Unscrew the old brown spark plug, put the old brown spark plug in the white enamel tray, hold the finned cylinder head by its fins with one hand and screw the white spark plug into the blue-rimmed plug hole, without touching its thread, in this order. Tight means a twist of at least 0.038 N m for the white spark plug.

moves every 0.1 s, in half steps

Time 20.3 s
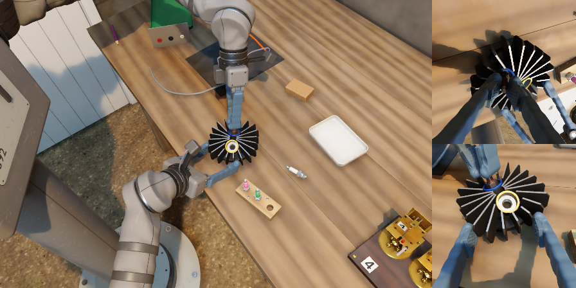C557 R481687360550558565579500439079e434658236 L491679378493593463532467411009e435610459

L500500500511374549500
L500500500510372551500e493524497
L500500500509372549500e493526497
L500500502510372551500e493524497
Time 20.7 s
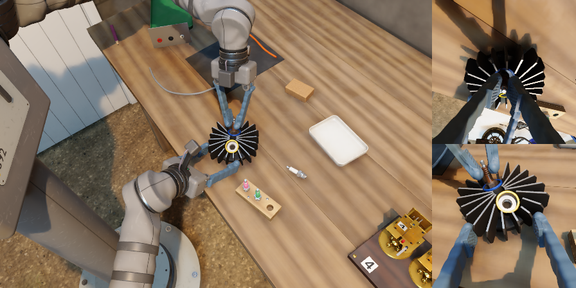C557 R481687360550557565579500439079e434658236 L491679377493593463592492462008e434614459

L500500502512372551500e495520497
L500500502512372551500e495520495
L500500502511374549500
L500500500509374549500
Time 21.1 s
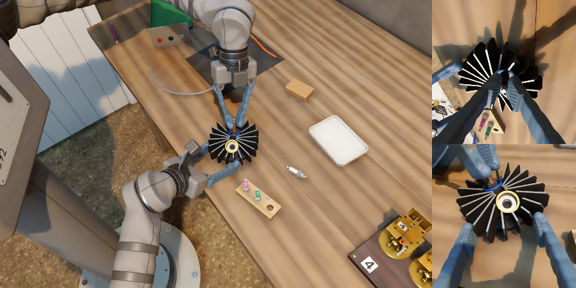C557 R481687360550557565579500439079e434658236 L491679377493593463589523539008e434617458

L500500500510372551500
L498498500512372551500
L498498500512372551500
L498498500512372551500
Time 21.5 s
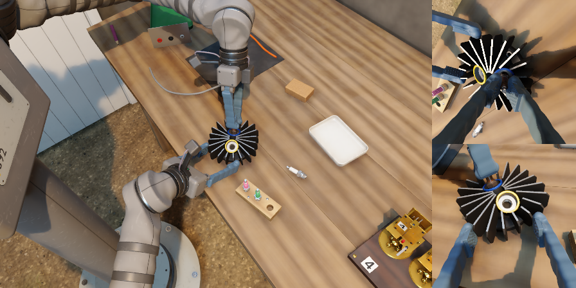C557 R481687360550557565580500439079e434657236 L491679378493593463524537589008e433621457

L500498500510372551500
L500498500510372551500
L500498500511372549500e493532487
L500498500512374551500
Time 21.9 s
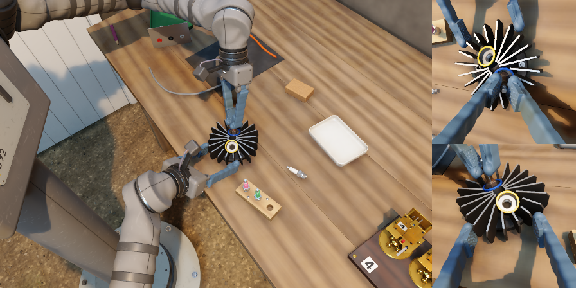C557 R481687360550557565579500439079e434657236 L491679378493593463443526578008e431626455

L500498500510374551500
L500500500510372551500
L500500500510372551500
L500498500512372551500
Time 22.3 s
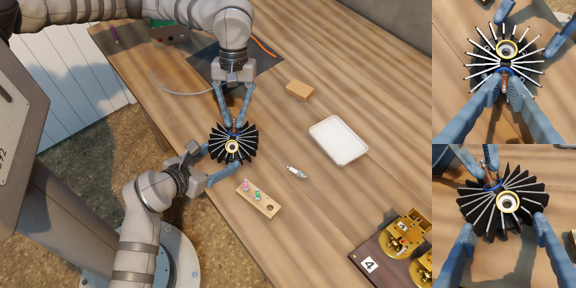C557 R481687360550558565579500439079e434657236 L491679378493593463401497512008e430632453

L500498500510374551500
L500498500510374551500e493538477
L500498500509372549500
L500498500510372551500
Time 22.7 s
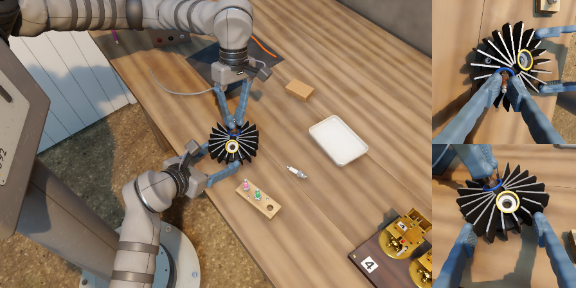C557 R481687360550558565579500439079e434658236 L491679378493593463427470438008e429638449

L500498500509380547510
L500498500506414536500
L500498500504452518500
hold
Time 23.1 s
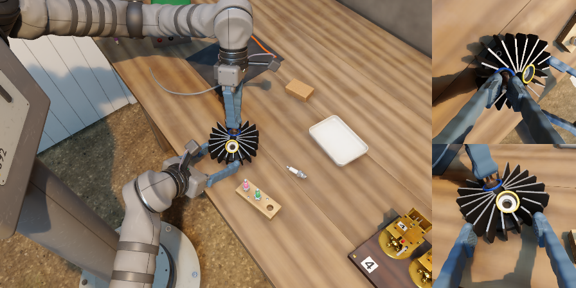C557 R481687360550558565579500439079e434658236 L491679378493593463471463412008e428642445

L500498500500496502500
hold
hold
hold
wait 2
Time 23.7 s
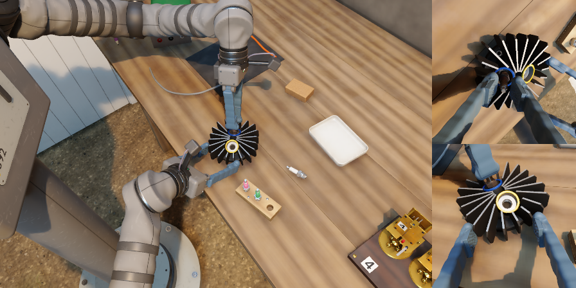C557 R481687360550557565579500439079e434658236 L491678378492593463473463411018e428642445

L500500500496544482500
L500500500494590464500
L500500500491620451500
L500500500488628449500e505470523
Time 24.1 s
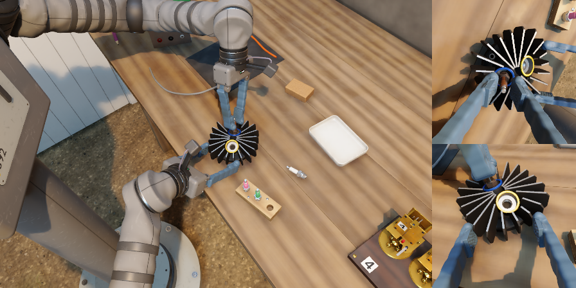C557 R481687360550557565579500439079e434658236 L491678378493593464432469433018e429638448

L500500500488628449500
L500500500488628449500
L500500500490628449500
L500500500490628449500
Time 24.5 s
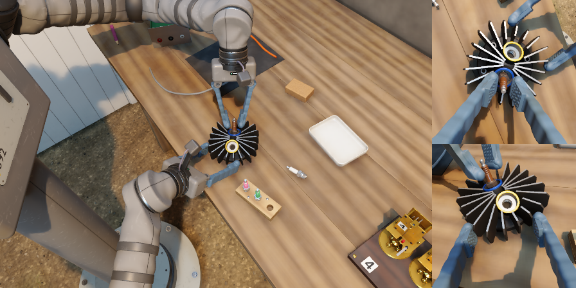C557 R481687360550557565579500439079e434658236 L491679378493593463401491496018e430633452

L500500500490628449500
L500500502488628449500
L500500500488628449500
L500500502490628449500
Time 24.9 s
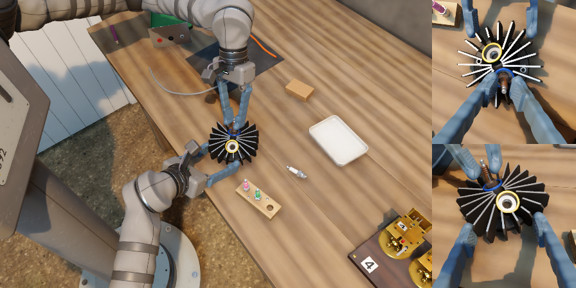C557 R481687360550557565579500439079e434658236 L491679378493593463438525574018e431626455

L500500500490628449500e506476509
L500500500490628449500e506478507
L500500500488628449500e506478507
L500500500488630449500e506476507
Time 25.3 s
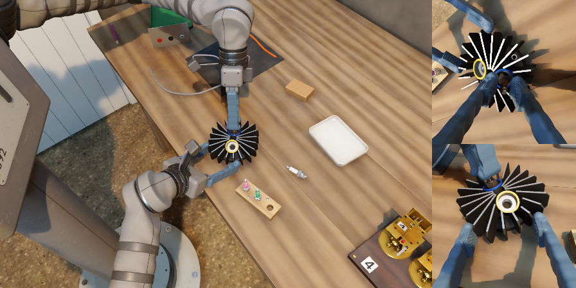C557 R481687360550557565579500439079e434658236 L491679378493593463519537591018e432622457

L500500500490628449500
L500500500490628449500
L500500500490628449500
L500498502491630451500
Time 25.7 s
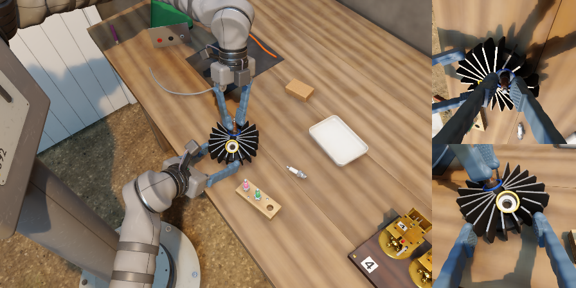C557 R481687360550557565579500439079e434658236 L491679378493593463587524544018e433617458

L500500500489630451500
L500500500488628449500
L500500500488628449500
L500500500490628449500
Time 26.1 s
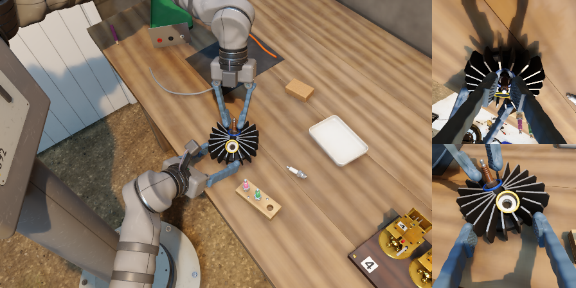C557 R481687360550557565579500439079e434658236 L491679378493593463594494466018e434613459

L500498500490628449500
L500500500490628449500
L500500500491630451500
L500500500491622453500
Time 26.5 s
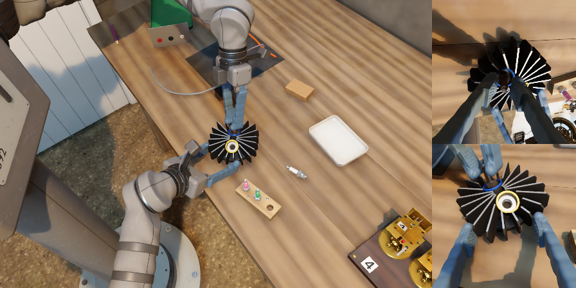C557 R481687360550557565579500439079e434658236 L491679378493593463535468412018e435610459

L500500500493584469500
L500500500496542484500
hold
hold
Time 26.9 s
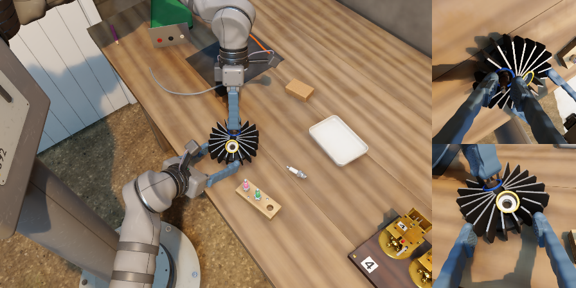C557 R481687360550557565579500439079e434658236 L491679378492593463495463407018e436608459

hold
L500500500500498500482
L500502500501488504500
L500502500504452518500
L500500500506412536500
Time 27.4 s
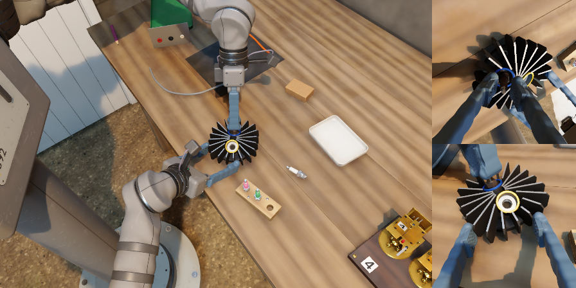C557 R481687360550557565579500439079e434658236 L491679378493593463506464407018e436609459

L500500500509386545500e495522497
L500500500509376549500
L500498500511374549500
L500498500511374549500
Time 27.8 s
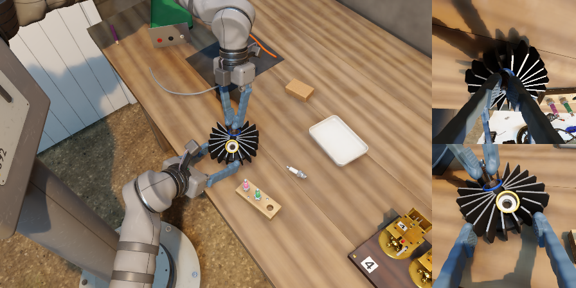C557 R481687360550558565579500439079e434658236 L491679378493593463575481437009e435612459

L500498500509374549500
L500498500510374551500
L500498500510372551500
L500498500512374551500
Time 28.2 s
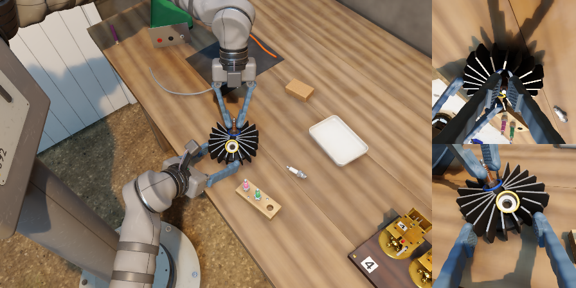C557 R481687360550558565579500439079e434658236 L491679378492593463600508499009e434616458

L500498500511374549500
L500498500509374549500
L500498500509372549500e492528494
L500498500510372551500e492530492
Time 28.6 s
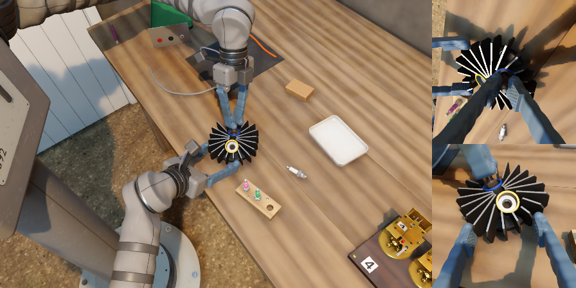C557 R481687360550557565579500439079e434657236 L491679378493593463556535576009e433619457

L500498500512374551500
L500498500512374551500
L500498500511374549500
L500498500509374549500
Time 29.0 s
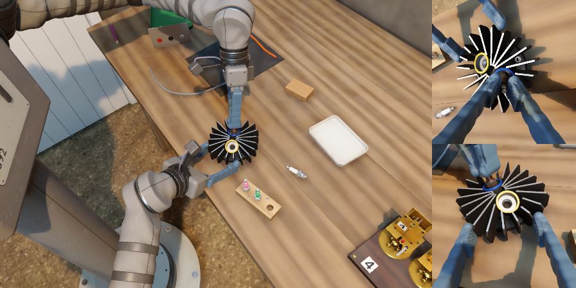C557 R481687360550557565579500439079e434658236 L491679378493593463474534591009e432624456

L498500500509374549500
L500500500510374551500
L500498500510374551500
L500498500510374551500e495534481
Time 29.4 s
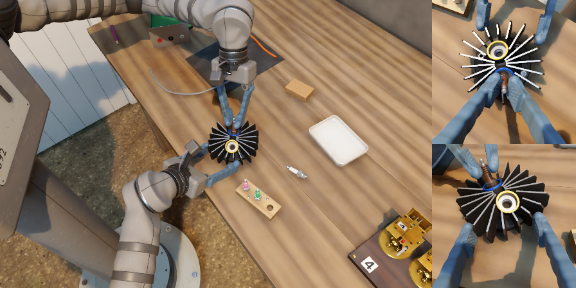C557 R481687360550558565579500439079e434657236 L491679378493593463411511544009e431629454

L500498500512374551500
L500498500512374551500
L500498500510374551500
L500498500509372549500
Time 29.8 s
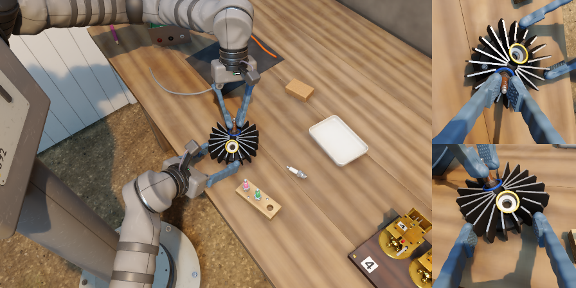C557 R481687360550558565579500439079e434658236 L491679378493593464404483477009e430635450

L500498500509372549500
L500498500509380547510
L500498500506414534500
L500500500503454520500e497518486
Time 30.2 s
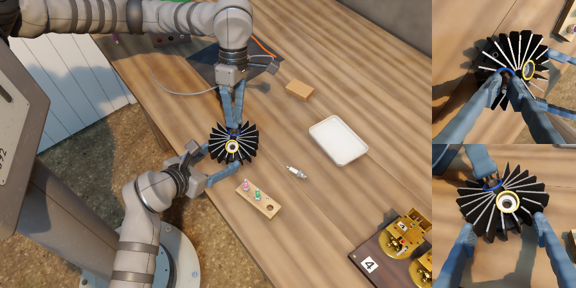C557 R481687360550558565579500439079e434658236 L491678378493593463461464416011e429641447

hold
L500502500500496502500
hold
hold
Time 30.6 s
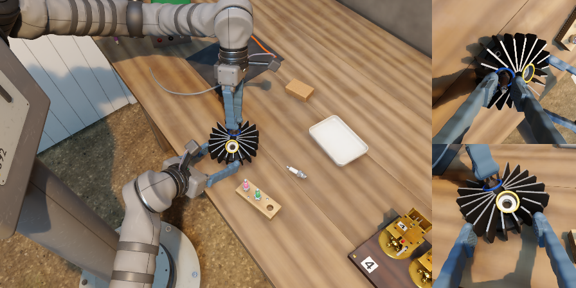C557 R481687360550558565579500439079e434658236 L491678378493593463468463413019e428642446

L500500500
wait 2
L500500500496546482500
L500500500494592464500
L500500500491626451500
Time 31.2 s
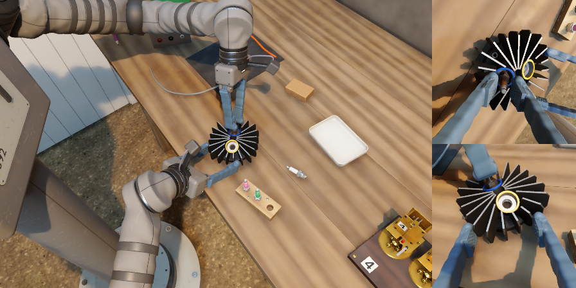C557 R481687360550557565579500439079e434658236 L491678378493593463453464419019e429640447

L500500500488632447500
L500500500488634447500
L498500500488632447500
L500498500490632447500e506470517
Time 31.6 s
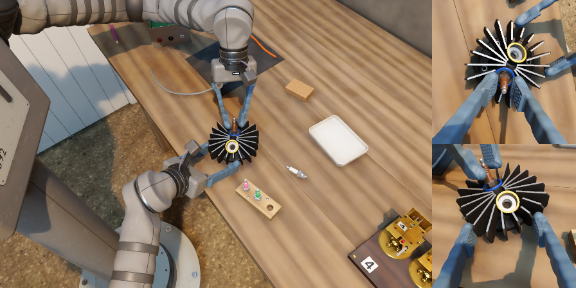C557 R481687360550557565579500439079e434658236 L491679378493593463401490495019e430633452

L500500500490632447500
L500500500490634447500
L500500500490634447500
L500500502490634449500
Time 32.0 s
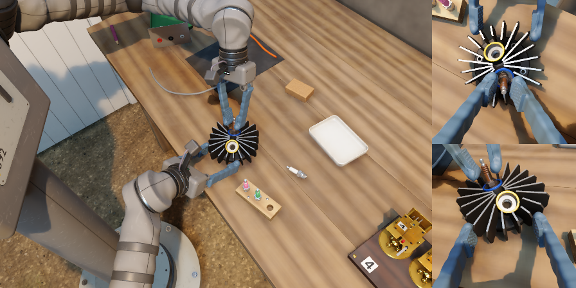C557 R481687360550557565579500439079e434658236 L491679378493593463423518562019e431627455

L500500500488634449500
L500500500488632449500
L500498500488632447500
L500498500488632447500
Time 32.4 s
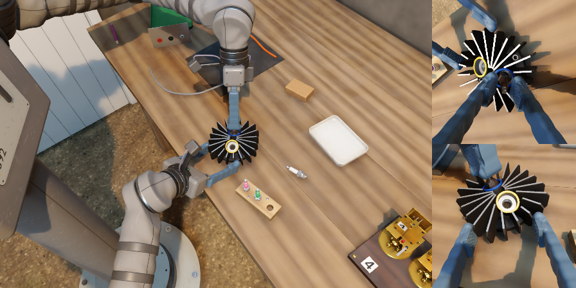C557 R481687360550557565579500439079e434658236 L491679378492593463513537592019e433621457

L500500500488626449500
L500500500492588465500
L500500500496544482500
hold
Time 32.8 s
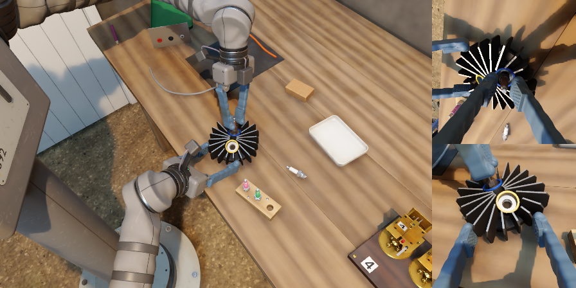C557 R481687360550557565579500439079e434658236 L491678378493593463569531565019e433618458

hold
hold
L500500500500498502481
L500500500501488504500
L500500500504454518500e497516495
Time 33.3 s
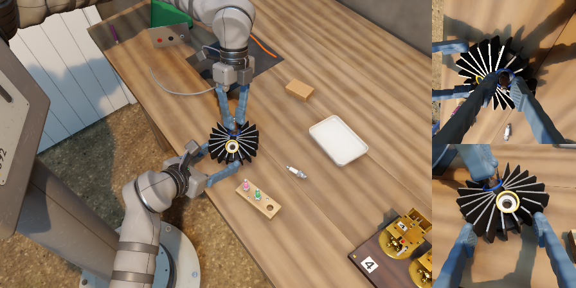C557 R481687360550557565579500439079e434658236 L491678378492593463569532565019e433618458

L500500500508416533500
L500502500509390545500
L500500500509380547500
L500500500511378547500
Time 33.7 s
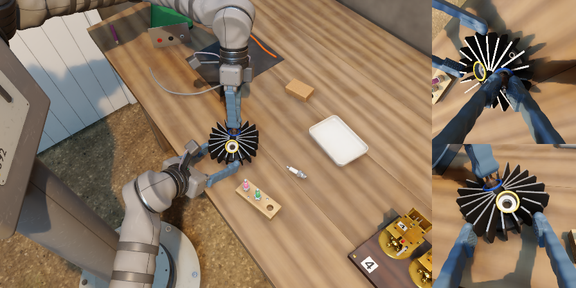C557 R481687360550558565579500439079e434658236 L491678378492593463511538592009e432622457

L500500500511378549500
L500500500511378549500
L500500500509378549500
L500500500509378549500
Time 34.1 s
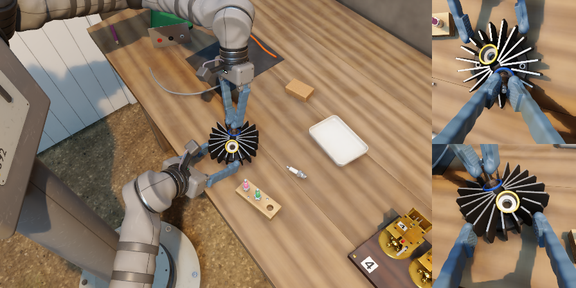C557 R481687360550558565579500439079e434658236 L491678378493593463435523572009e432626455

L500500500509378549500e494534485
L500500500511378549500e494536483
L500500500511378549500
L500500498511378547500
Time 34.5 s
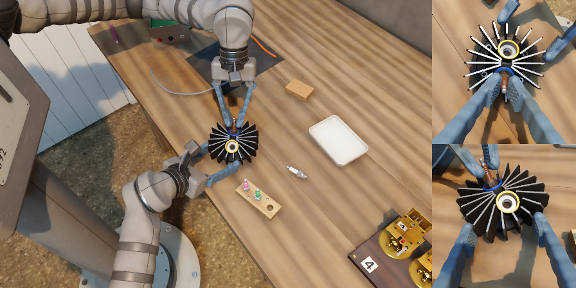C557 R481687360550557565579500439079e434658236 L491678378492593463401498516009e430632452

L501500498509378547500
L501500498509378547500
L500500500509384545500
L500500500508416533500
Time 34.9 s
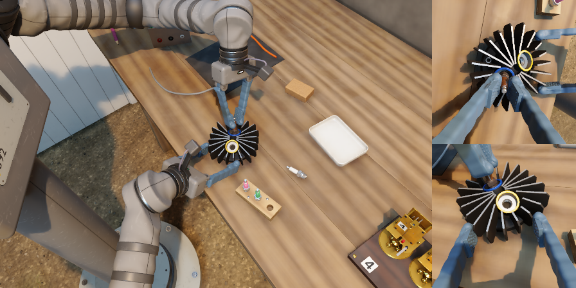C557 R481687360550557565579500439079e434658236 L491678378493593463429469437009e429638449

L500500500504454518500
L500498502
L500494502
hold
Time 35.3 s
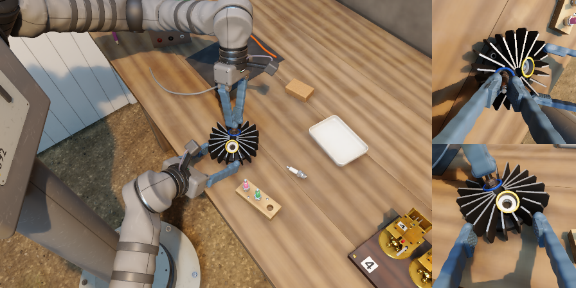C557 R481687360550557565579500439079e434658236 L491678378493593463445466424009e429639448

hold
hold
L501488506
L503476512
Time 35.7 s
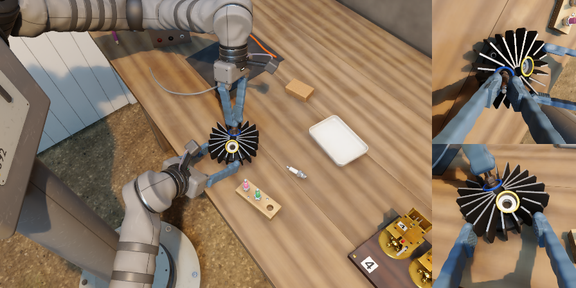C557 R481687360550557565579500439079e434658236 L491677378493593463445466424009e429639448

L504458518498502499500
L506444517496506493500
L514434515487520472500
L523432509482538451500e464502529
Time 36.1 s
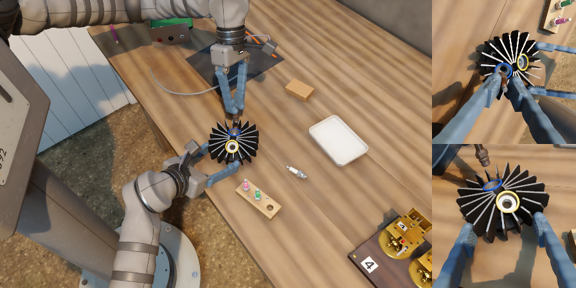C557 R481687360550557565579500439079e434658236 L492668381497592461440467427010e429635452

L533438502481552435500
L544446496485558428500
L555458491492562424500
L563466489500564422500
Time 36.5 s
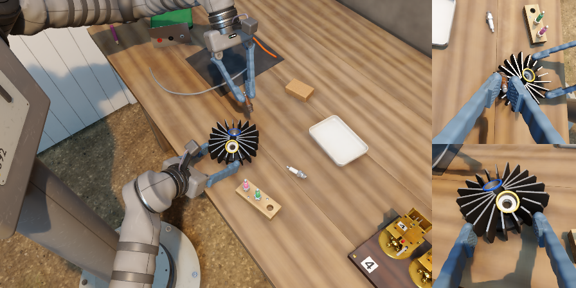C557 R481687360550557565579500439079e434658236 L500658381519584449410494456009e422636455

L573474487508566420500
L579482486516568418500
L582492483522568417500
L586500480529568415500
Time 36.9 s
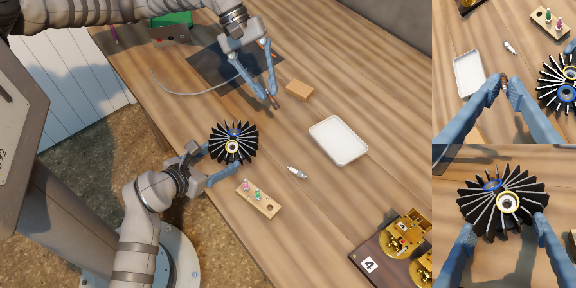C557 R481687360550557565579500439079e434658236 L515654378538573443413548503009e423637455

L586508480536566416500
L587514477542566416500
L589520477546562415500
L589528477550560416500
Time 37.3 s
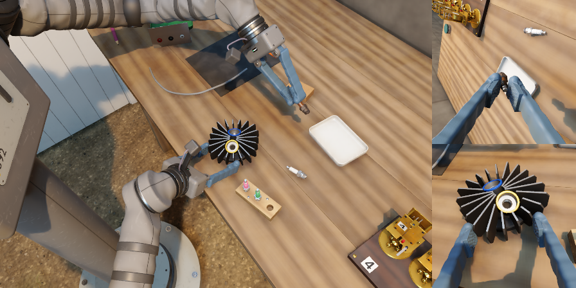C557 R481687360550557565579500439079e434658236 L531657374551564443457576548009e427637451

L585536478555556417500
L582544481561552418500
L577552480563546419500
L572560481565542419500
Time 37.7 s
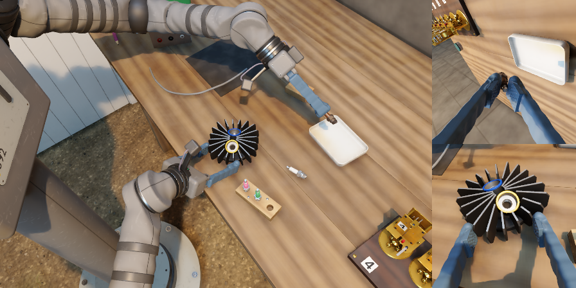C557 R481687360550557565579500439079e434658236 L546665370563556447515559580009e431639446

L562570483568534422500
L551580488569526426500
L535584492560516439500
L518584496545510455500
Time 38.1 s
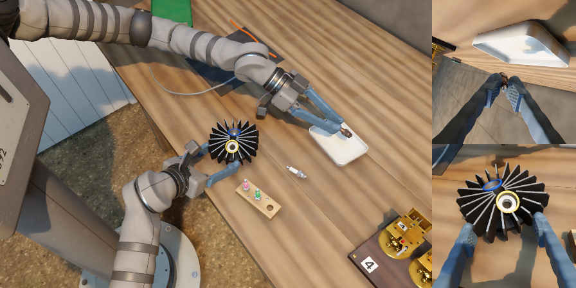C557 R481687360550557565579500439079e434658236 L554678369578546456544511589009e432645440

L506570499527504473500
L500554500
L500530500
hold
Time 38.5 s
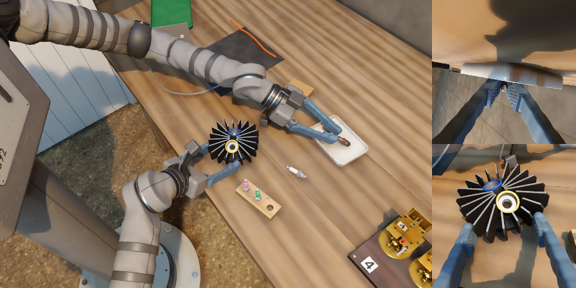C557 R481687360550557565579500439079e434658236 L555687368581542459545500589009e429651435

hold
hold
L500502500500500500517
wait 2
L500500500
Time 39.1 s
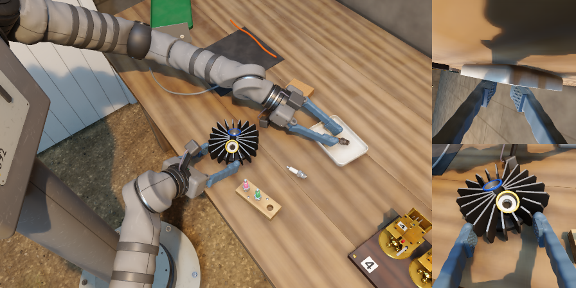C557 R481687360550557565579500439079e434658236 L555687368581542459545500589026e429651435

hold
hold
L500498500
L500490500
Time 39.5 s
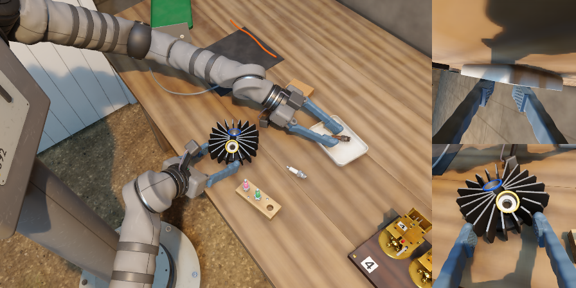C557 R481687360550557565579500439079e434658236 L555687368581542459545500589026e429651435

L500480500
L500468502
L498458499502500501500
L485448487506504507500
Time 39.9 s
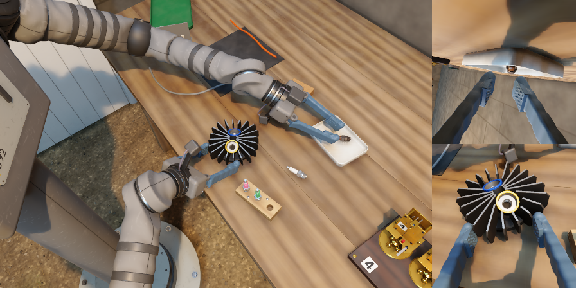C557 R481687360550557565579500439079e434658236 L555682369581543459545500589026e429650436

L465442473510510514504
L441452458513516520500
L422470448516518523500
L412492441516520523500
